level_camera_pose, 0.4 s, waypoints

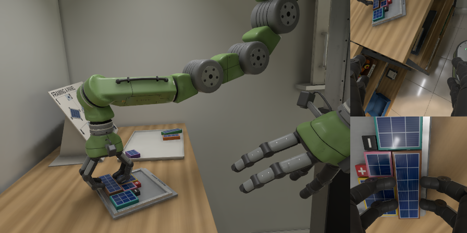R -198 326 626, 1 100 0, -86 1 -52, 31, tips 18 -24 130, 18 23 130, -18 23 130, -18 -24 130. L 159 212 394, -53 74 41, 83 36 42, 126, tips 18 74 147, 18 -74 147, -18 -74 147, -18 74 147. Base. Camera 350, -1 23 97, 100 5 0
R450581407501600500414501448031t500500500i500500500m500500500r500500500 L540553348447574541583536542126t500500500i500500500m500500500r500500500 B500500500

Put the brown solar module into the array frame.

R450583407501600500414501448033t500498500i500501500m500501500r500499500
